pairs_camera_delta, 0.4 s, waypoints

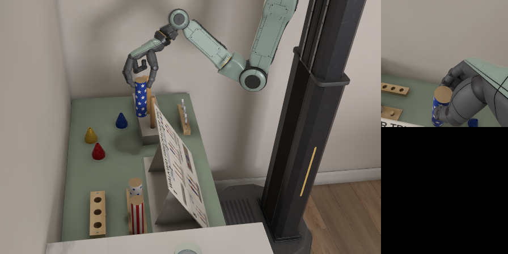R -177 -156 1562, -5 98 20, -100 -4 -4, 35, tips 19 29 148, 31 82 150, 8 83 150, -13 51 67. Base. Camera 1195, 5 -78 -63

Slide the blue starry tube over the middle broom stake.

position x=+38 y=-77 z=+77 rotation rx=-0.8 ry=+12.9 rz=+10.0 grip=-14 thumb thumb_x=+1 thumb_y=+9 thumb_z=-2 index index_x=+0 index_y=-4 index_z=-1 middle middle_x=+0 middle_y=-5 middle_z=-2 ring ring_x=+0 ring_y=+0 ring_z=+0 | base forward=+0 left=+0 turn_left=+0.0
